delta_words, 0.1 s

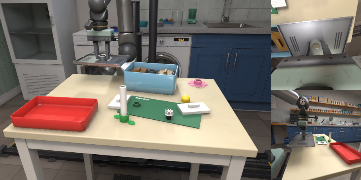R -153 231 886, 1 100 0, -96 1 27, 39. Camera 360, 0 41 91, 100 1 0

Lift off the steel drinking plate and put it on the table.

R left 7 down 40 away 2 tipaway 0 close 39
